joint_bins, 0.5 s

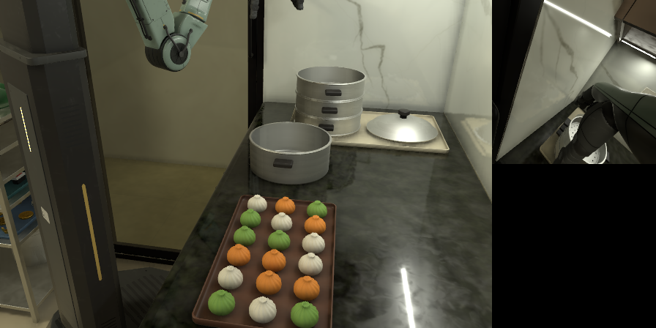R joints -3 14 137 -23 -104 24, 584 -40 1154, 24 -2 -97, 80 -56 21, 115, tips 19 -13 148, 27 125 149, 5 126 150, -16 126 145. Torso joints 740. Base. Camera -455 -1064 1336, 60 67 -44, 74 -67 0

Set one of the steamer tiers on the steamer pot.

129 129 126 129 129 128 255 128 128 128 128 128 128 128 128 128 128 128 128 128 129 128 106
